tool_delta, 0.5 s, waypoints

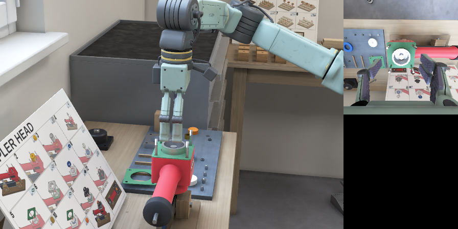R 16 424 1076, 0 100 0, -14 0 -99, 91. Base. Camera 628, 1 34 94, 100 -3 0

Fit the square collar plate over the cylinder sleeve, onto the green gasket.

R475402492500500500505 B500500500
